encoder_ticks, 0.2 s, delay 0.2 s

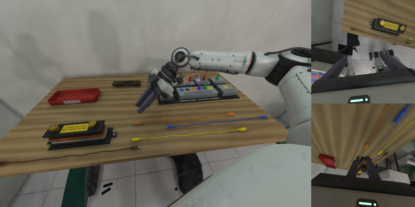R joints 99 60 -99 104 -59 55 133, 488 -146 103, 14 64 -76, -98 17 -4, 30. L joints -19 136 36 92 134 -96 27, 411 326 287, 0 0 -100, 0 -100 0, 128. Torso joints 322. Base. Head -29 42. Camera 144 -40 438, 66 -36 -66, -48 -88 0
3173,2734,921,3228,1374,2679,3560,30,1835,3596,2462,3096,3569,955,2356,128,322,0,0,2048,1723,2521

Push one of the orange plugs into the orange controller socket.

3087,2738,908,3244,1377,2577,3534,30,1835,3595,2461,3097,3568,955,2356,128,322,0,0,2048,1723,2521
